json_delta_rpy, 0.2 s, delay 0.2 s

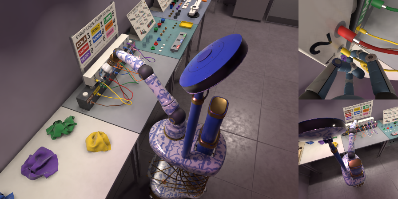R 707 -108 1049, 42 55 -72, -91 29 -31, 21, tips 0 28 101, 11 10 147, -9 10 147. Base. Camera -134 858 2169, 28 -61 -74, -92 -40 -1

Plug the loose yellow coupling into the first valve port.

{"arm": {"position": {"x": 4.6, "y": -0.4, "z": 0.3}, "grip": 0.08}}
